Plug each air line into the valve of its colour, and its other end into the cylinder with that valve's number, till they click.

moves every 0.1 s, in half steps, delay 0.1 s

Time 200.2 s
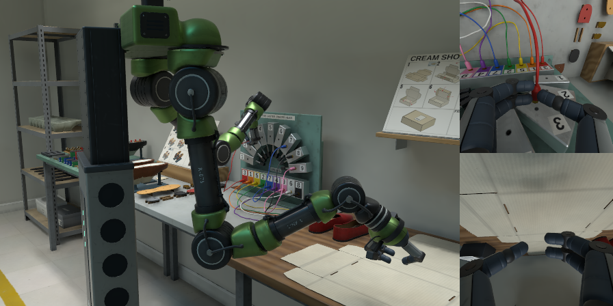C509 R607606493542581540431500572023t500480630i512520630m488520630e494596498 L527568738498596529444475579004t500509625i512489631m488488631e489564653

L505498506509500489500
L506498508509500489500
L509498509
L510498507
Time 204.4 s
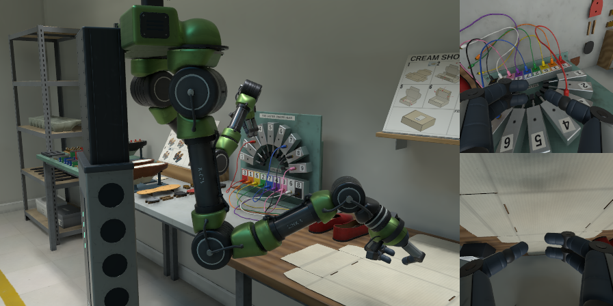C509 R607606493542581540431500572023t500480630i512520630m488520630e494596498 L526556711512596524465481592022t500520629i512481631m488481631e486573644

L512572376484540499500
L516578382484540499500
L523584388484540499500
L526588392486542498500
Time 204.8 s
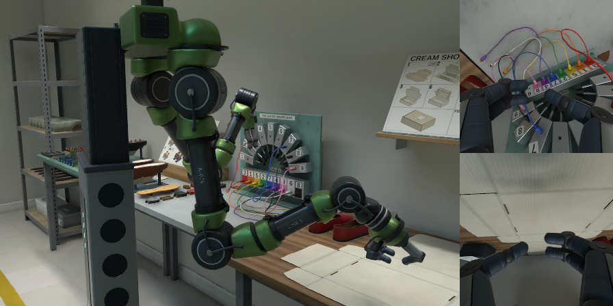C509 R607606493542581540431500572023t500480630i512520630m488520630e494596498 L528567691516598514486488598022t500520629i512481631m488481631e479582632

L533592395486542498500
L535592398486540498500
L539594400486540498500
L540594402486538498500
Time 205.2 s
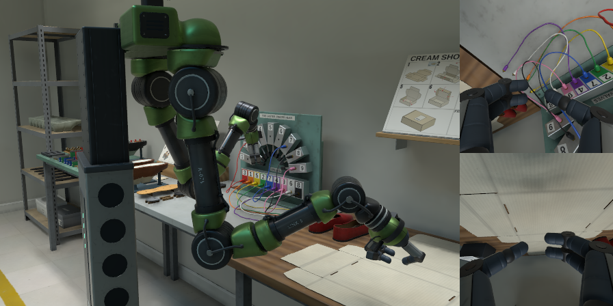C509 R607606493542581540431500572023t500480630i512520630m488520630e494596498 L534583672519598502511496599022t500520629i512481631m488481631e469590618

L544596404486540498500
L547596407484540499500
L550598412484540499500
L555600419486540498500
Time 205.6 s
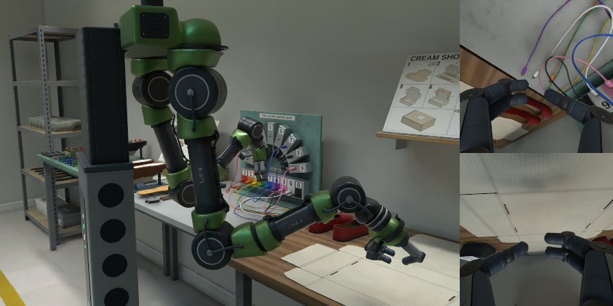C509 R607606493542581541431500572023t500480630i512520630m488520630e494596498 L540597658519598492530502595022t500520629i512481631m488481631e463593613

L562606436486540498500
L566608458485540496500
L559602500485538496500
L545588539486536498500
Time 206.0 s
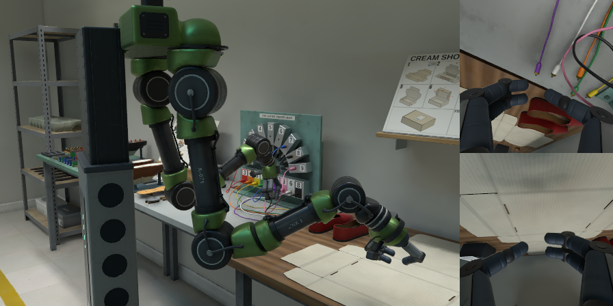C509 R607606493542581541431500572023t500480630i512520630m488520630e494596498 L550613647515597480550510586022t500520629i512481631m488481631e461594610

L519564560488532497500
L495540565492524496500
L483520549495516496500
L485508531
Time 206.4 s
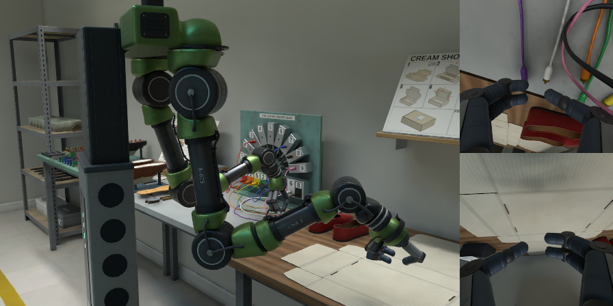C509 R607606493542581541431500572023t500480630i512520630m488520630e494596498 L555626653512595470565515574022t500520629i512481631m488481631e464592614

L489502513
hold
hold
L498498501
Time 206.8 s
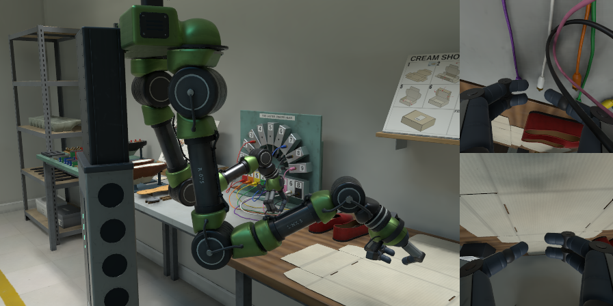C509 R607606493542581541431500572023t500480630i512520630m488520630e494596498 L553627657511594469568515572022t500520629i512481631m488481631e464592616

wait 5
L498500501
hold
hold
hold
L506514495
L515528489
L516540488500502500500
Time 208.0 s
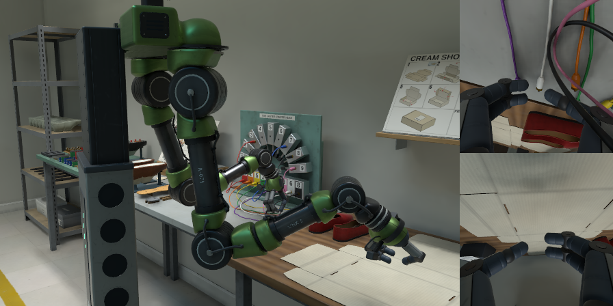C509 R607606493542581541431500572023t500480630i512520630m488520630e494596498 L553627657512594469568515572022t500520629i512481631m488481631e464592616

L513542491500504500500
L506538495
L503530498
L499520498
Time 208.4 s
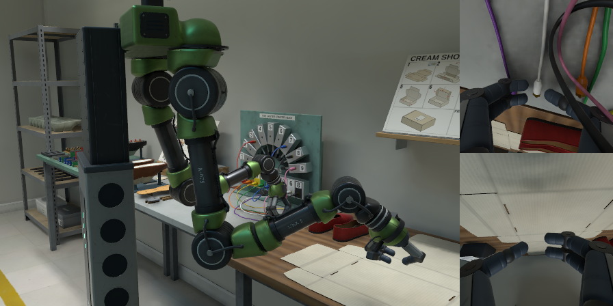C509 R607606493542581541431500572023t500480630i512520630m488520630e494596498 L556634655511594469569515571022t500520629i512481631m488481631e465592615

L499512498
hold
hold
Lt500502502
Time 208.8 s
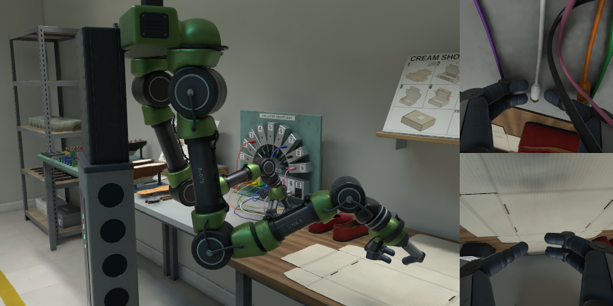C509 R607606493542581541431500572023t500480630i512520630m488520630e494596498 L556636655511595469569515571021t500519628i512481631m488481631e465592615

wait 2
L496506498t500497502i500505500m500505500
hold
Lt500496501i500505500m500505500
Lt500496501i500505500m500506500
L495504496t500496501i500505500m500505500
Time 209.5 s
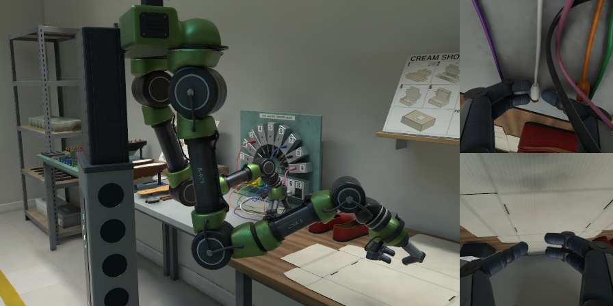C509 R607606493542581541431500572023t500480630i512520630m488520630e494596498 L556636656511595470569514571013t500515629i512485631m488485631e465592615

L496500498t500499501i500503500m500506500
L496492498t500491494i500509495m500509495
L496482498t500484488i500514491m500514491
L495466494503496500500t500486490i500512493m500512492
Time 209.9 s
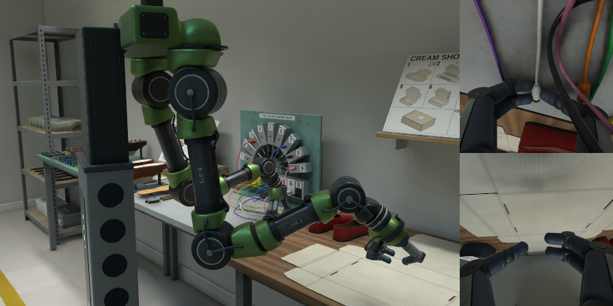C509 R607606493542581541431500572023t500480630i512520630m488520630e494596498 L556636655511594469569515571007t500512628i512488631m488489631e465592615

L492450486504492499500t500487492
L483434470508484501500
L476418456511476502500i500512493m500513492
L466398456515466504500t500487492
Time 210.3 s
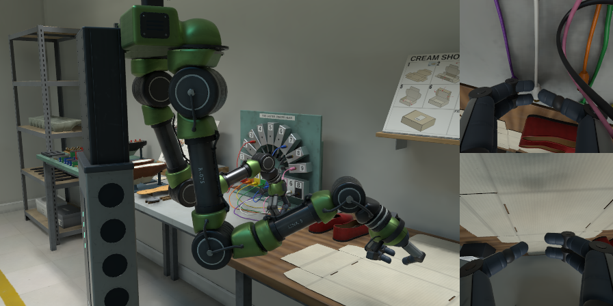C509 R607606493542581540431500572023t500480630i512520630m488520630e494596498 L555630653512595471566514574005t500511626i512489631m488489631e464593614

L461382466517460503500i500513492
L460376492520456503500t500486491m500514491
L464378518520454503500
L472386543521454505500t500485490i500514491
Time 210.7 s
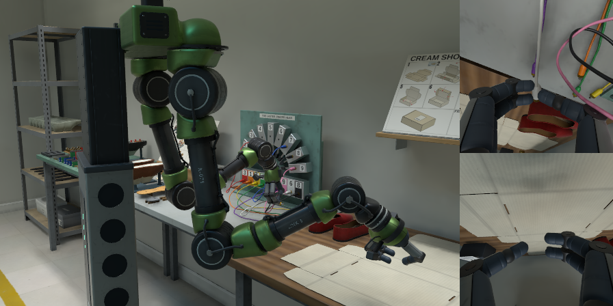C509 R607606493542581541431500572023t500480630i512520630m488520630e494596498 L550613648515597483550507586005t500510626i512489631m488489631e461594610

L478392558521454505500m500515490
L482400567521454505500
L484402571521452505500
L488404573521454505500t500484489i500515490m500516489
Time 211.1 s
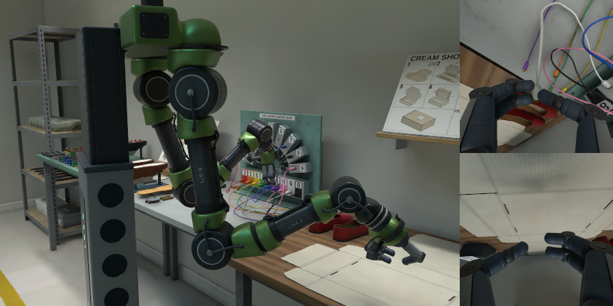C509 R607606493542581541431500572023t500480630i512520630m488520630e494596498 L546595656516599498527497596004t500510626i512489631m488489631e468591612

L493402572522454504500
L495402572524454505500t500483488i500516490m500517489
L497402574524454505500
L499402577521454505500t500482487i500517489m500518488
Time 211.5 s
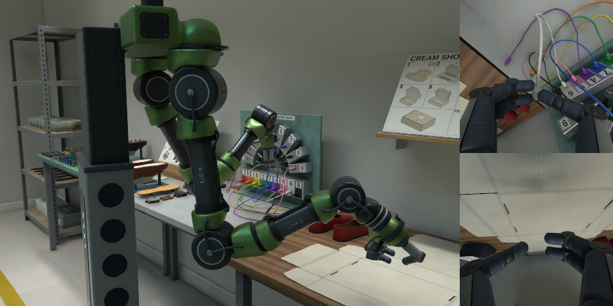C509 R607606493542581541431500572023t500480630i512520630m488520630e494596498 L545580668512598513502486599004t500510626i512489631m488489631e480586618

L503402579521454505500
L509404587521452505500
L513408594520452503500t500482486i500518487m500519487
L519416605520452503500
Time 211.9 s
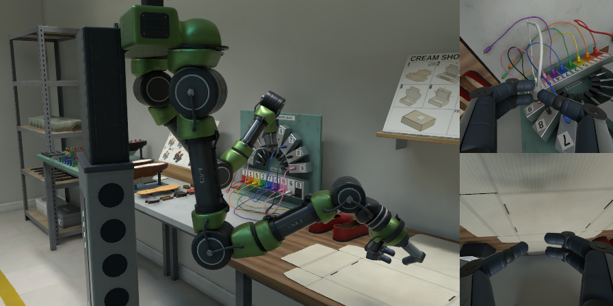C509 R607606493542581541431500572023t500480630i512520630m488520630e494596498 L545565681504596527478475594004t500510626i512489631m488488632e492577625

L523430611517452503500t500481485m500520486
L524470608514456502500t500483488i500516488m500518488
L520510596511464502500t500484489i500516489m500517489
L514540574507476503500t500482486i500518487m500519487
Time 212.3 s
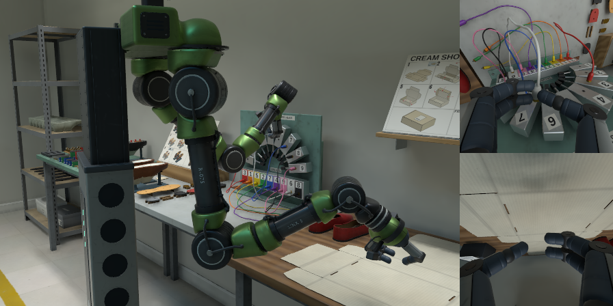C509 R607606493542581541431500572023t500480630i512520630m488520630e494596498 L549553699494593535454466582004t500510626i512489631m488488632e503565634

L507548551t500480484i500520485m500521485
L502538530t500479483
L499526516t500480484
Lt500483488i500517488m500518488
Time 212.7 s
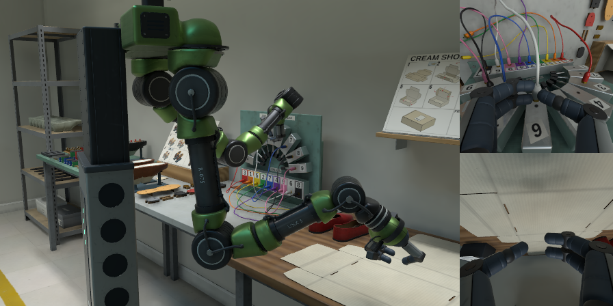C509 R607606493542581541431500572023t500480630i512520630m488520630e494596498 L551560709489592537447463576004t500510626i512489631m488488632e503562638

Lt500484489i500516489
hold
hold
L501500502506502491500
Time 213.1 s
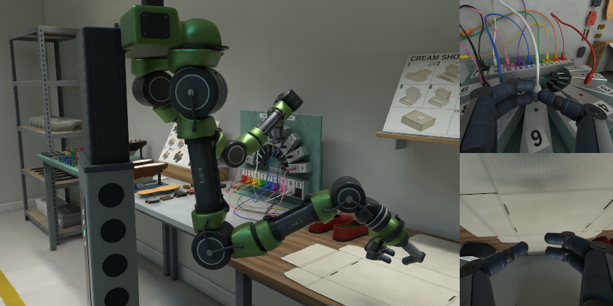C509 R607606493542581541431500572023t500480630i512520630m488520630e494596498 L551562710489592537447463576004t500510626i512489631m488488632e503562638

L502500503513502483500
L506500505516502478500
L506500505518500477500
L507500507512500482500
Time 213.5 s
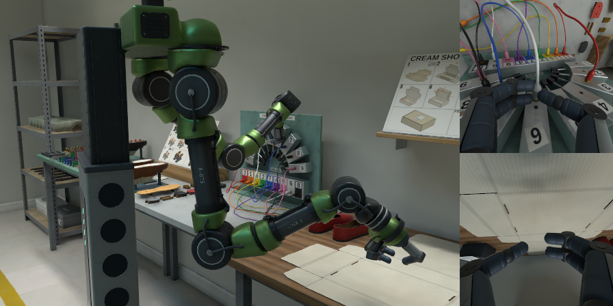C509 R607606493542581541431500572023t500480630i512520630m488520630e494596498 L552562710497590543444463574004t500510626i512489631m488488632e502565637

L509500509
L510500510
L510498510
L510498510
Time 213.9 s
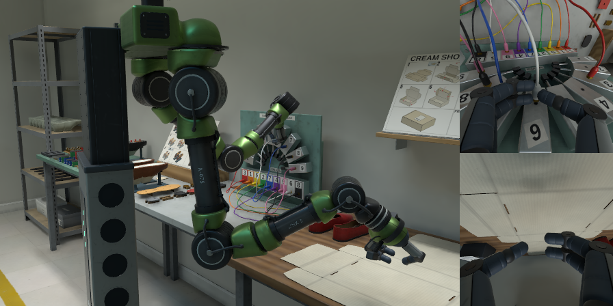C509 R607606493542581541431500572023t500480630i512520630m488520630e494596498 L554562712503589546442464573004t500510626i512489631m488488632e500566636

L511498512
L515500514t500482487i500518487m500519487
L517500517t500480484i500520485m500521485
L518502519t500478482i500522483m500523483
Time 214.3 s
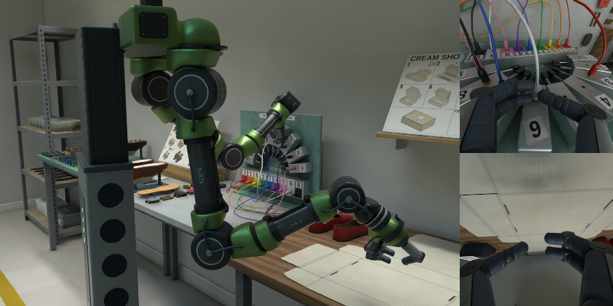C509 R607606492542581541431500572023t500480630i512520630m488520630e494596498 L555562713503589546442464573004t500510626i512489631m488488631e501565637

L518502519
L516504516t500478481i500521484
hold
hold
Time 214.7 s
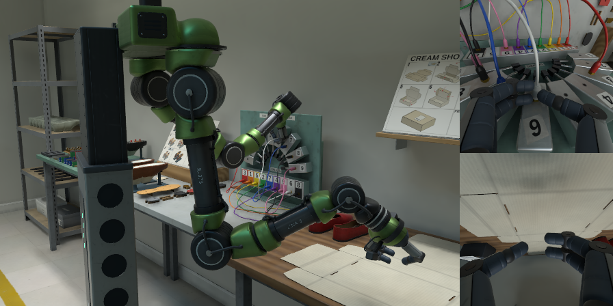C509 R607606492542581541431500572023t500480630i512520630m488520630e494596498 L556562714503589546442464573004t500510626i512489631m488488631e502563638

L511502512
L506502508
L501502502
L498502501
hold
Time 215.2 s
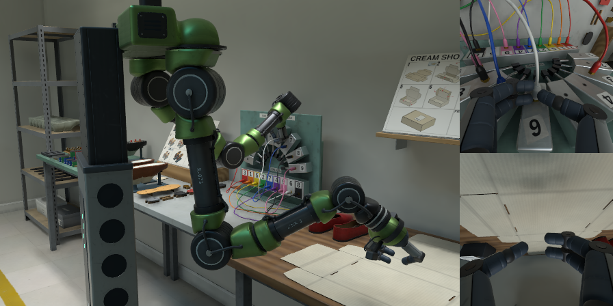C509 R607606492542581541431500572023t500480630i512520630m488520630e494596498 L556562714503589546442464573004t500510626i512489631m488488631e502564638

L501502502
L502502503
hold
hold
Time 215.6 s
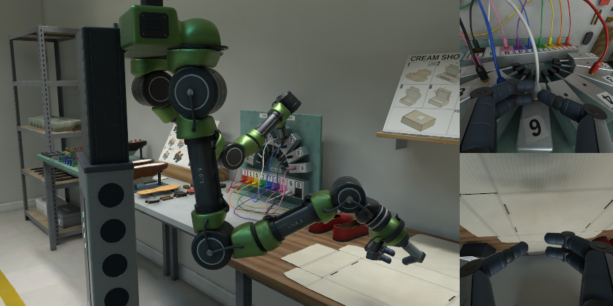C509 R607606493542581541431500572023t500480630i512520630m488520630e494596498 L556562714503589546442464573004t500510626i512489631m488488631e502564637

hold
L501502502t500488492i500512493m500513493
L500500500t500501500i500501500m500501500
L499500498t500502500i500499500m500499500
Lt500503500i500497500m500497500
L499498498t500504500i500496500m500495500
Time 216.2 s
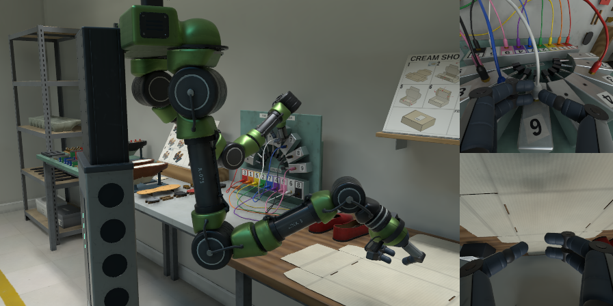C509 R607606493542581541431500572023t500480630i512520630m488520630e494596498 L556561714503589546442464573006t500512626i512488632m488488632e502564637

L499494498t500507502i500492500m500492500
L500482493t500509503i500493499m500494499
L501466487i500496499
L492452471498506501500t500502502
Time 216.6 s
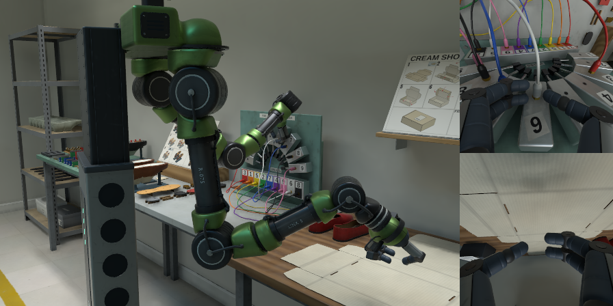C509 R607606493542581540431500572023t500480630i512520630m488520630e494596498 L556560713503589546442464573021t500519628i512481631m488481631e502564637

L482444454496512501500t500500501
L472450427490524500500
L468464405486532501500
L467492389483540500500
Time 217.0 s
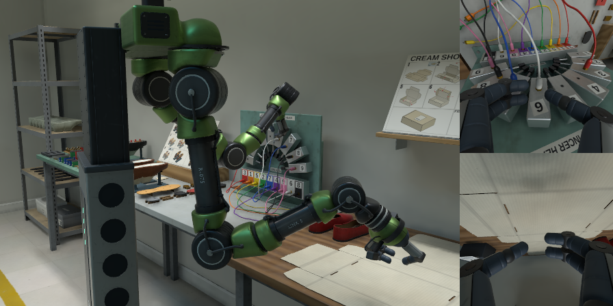C509 R607606493542581541431500572023t500480630i512520630m488520630e494596498 L554553705506590543448466578023t500520629i512481631m488480631e503564636

L470520383483542500500
L471546388481544501500
L474564395481544501500
L474574403481544501500
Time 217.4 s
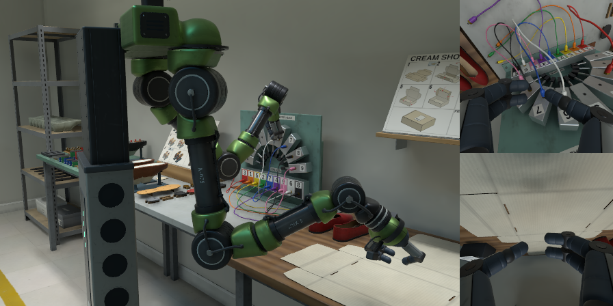C509 R607606493542581541431500572023t500480630i512520630m488520630e494596498 L550556687515594532468474591023t500520629i512481631m488480631e498572629

L477582406480544500500
L480588411480544500500
L482592414478544501500
L484596420480544502500
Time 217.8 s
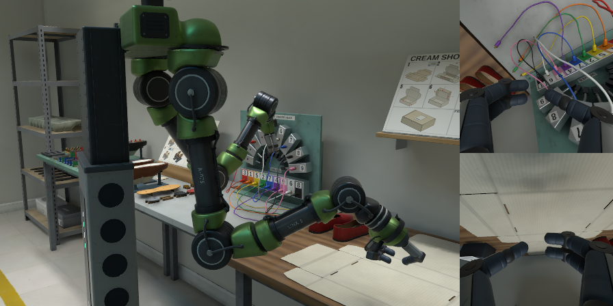C509 R607606493542581541431500572023t500480630i512520630m488520630e494596498 L547569672521596518491484598023t500520629i512481631m488480631e487582622

L487600423481544501500
L492606427480544500500
L494608430480544500500
L498612435480544500500
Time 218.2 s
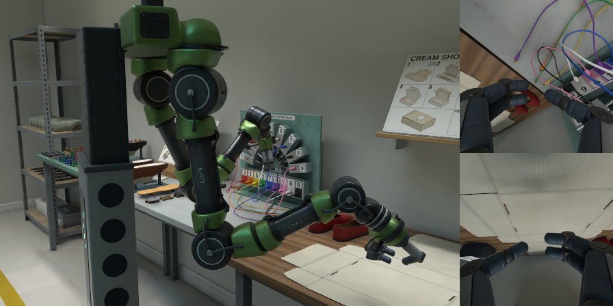C509 R607606493542581541431500572023t500480630i512520630m488520630e494596498 L545585659522598502515494599023t500520629i512481631m488480631e474589615

L500614438480544500500
L505618445480544500500
L508618450480544500500
L511618465482542498500
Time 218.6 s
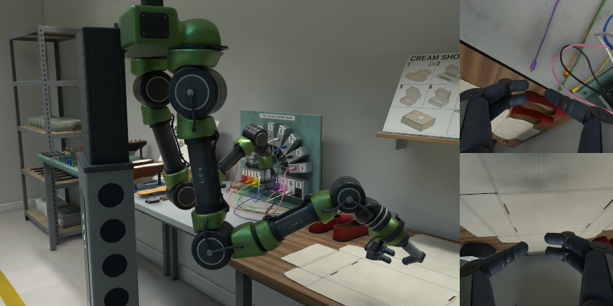C509 R607606493542581541431500572023t500480630i512520630m488520630e494596498 L546604649520597486539505592023t500520629i512481631m488480631e462593610

L514614478482540498500
L510598493484534499500
L505578504489526498500
L499552508
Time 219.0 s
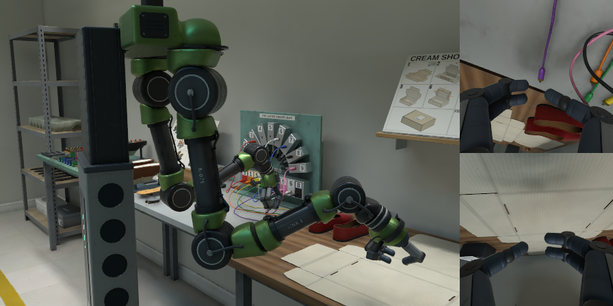C509 R607606493542581541431500572023t500480630i512520630m488520630e494596498 L548621646515595473558513581023t500520629i512481631m488480631e457594609

L497530507
L495514504
hold
L497502500500500500500
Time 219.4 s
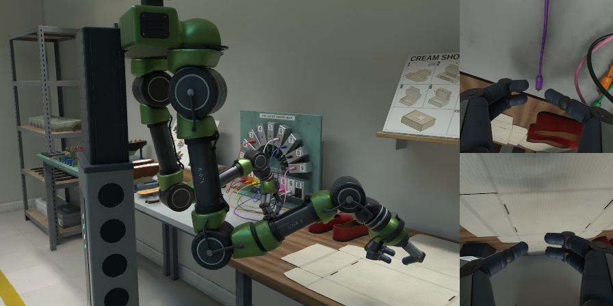C509 R607606493542581541431500572023t500480630i512520630m488520630e494596498 L548627647515595471561514578023t500520629i512481631m488480631e456595609

hold
hold
hold
L505512494500498500500
L512528489500496500500
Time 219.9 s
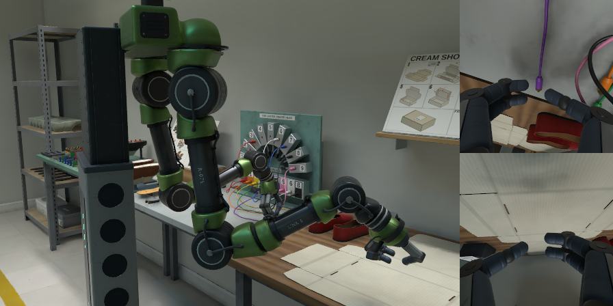C509 R607606493542581541431500572023t500480630i512520630m488520630e494596498 L548627647515595471561514578023t500520629i512481631m488480631e456595609

L515540487498494501500
L510542490498492501500
L505536494
L502528496
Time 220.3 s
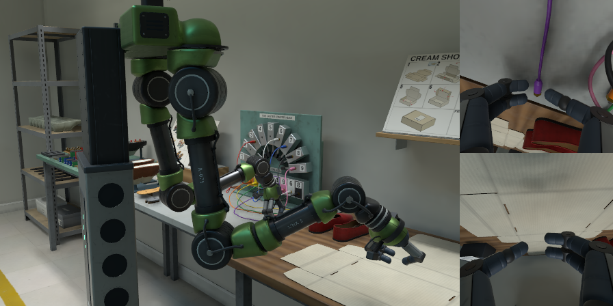C509 R607606493542581541431500572023t500480630i512520630m488520630e494596498 L550633645515594471559515580023t500520629i512481631m488480631e456595608

L499520498
hold
hold
L497506500t500501501
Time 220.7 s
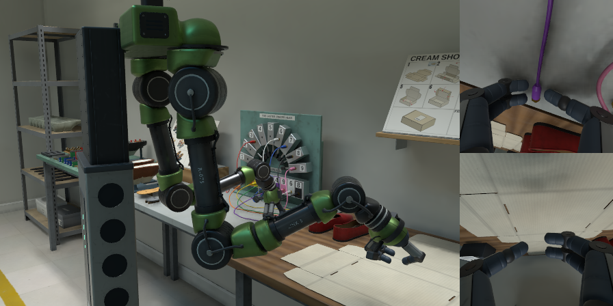C509 R607606493542581541431500572023t500480630i512520630m488520630e494596498 L551636645516594471558515580022t500519628i512481631m488480631e456595608

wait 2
Lt500498502i500504500m500504500
L496506498t500497501i500505500m500505500
Lt500497501i500505500m500505500
L496504498t500496501i500505500m500505500
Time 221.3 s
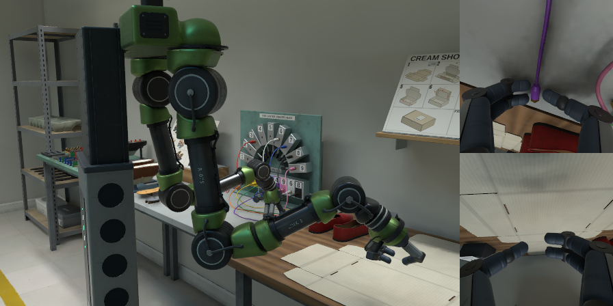C509 R607606493542581541431500572023t500480630i512520630m488520630e494596498 L551636645516594471558515580015t500516628i512484631m488484631e456595608

Lt500497501i500505500m500505500
L496500498t500497501i500505500m500505500
L496492498t500502501i500500499m500505500
L494482499t500490494i500509495m500508495
